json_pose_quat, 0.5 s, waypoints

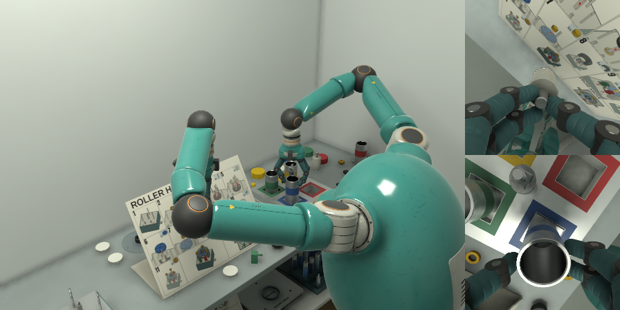R 394 -169 141, -2 -3 -100, -92 -40 3, 40, tips 0 -29 145, 12 29 147, -12 28 146. L 421 248 267, 1 1 -100, 52 -85 0, 3, tips 0 11 145, 12 -11 147, -12 -6 145. Base. Camera -336 1043 979, 56 -69 -46, -78 -62 -4
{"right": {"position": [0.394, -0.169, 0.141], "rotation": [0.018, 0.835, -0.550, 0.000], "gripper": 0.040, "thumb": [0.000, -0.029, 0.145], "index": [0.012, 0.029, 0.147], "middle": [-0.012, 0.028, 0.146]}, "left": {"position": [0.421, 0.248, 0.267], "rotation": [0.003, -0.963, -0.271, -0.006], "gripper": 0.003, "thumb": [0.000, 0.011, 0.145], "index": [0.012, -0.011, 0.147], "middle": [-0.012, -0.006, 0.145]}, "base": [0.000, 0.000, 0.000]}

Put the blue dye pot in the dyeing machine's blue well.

{"right": {"position": [0.394, -0.169, 0.127], "gripper": 0.025, "thumb": [0.000, -0.015, 0.141], "index": [0.012, 0.016, 0.144], "middle": [-0.012, 0.017, 0.143]}, "left": {"position": [0.421, 0.249, 0.267], "gripper": 0.000, "thumb": [0.000, 0.007, 0.143], "index": [0.012, -0.003, 0.144], "middle": [-0.012, -0.007, 0.145]}}
